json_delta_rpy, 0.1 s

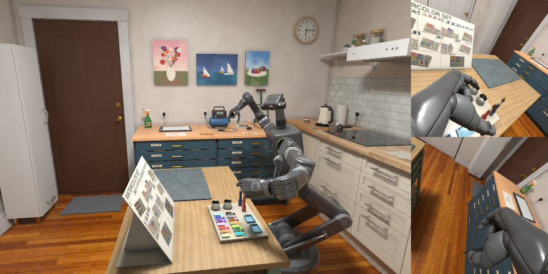R 354 -418 284, 0 0 -100, 98 -19 0, 32, tips 15 14 124, 15 79 125, 7 44 74, -10 41 66, -22 39 59. L 323 637 189, -4 -87 -50, -100 6 -2, 62, tips 15 6 125, 15 -100 126, 7 -44 74, -10 -40 66, -21 -39 59. Base. Camera 444 1613 632, 7 -97 -23, -100 -7 0

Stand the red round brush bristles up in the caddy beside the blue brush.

{"done": true}
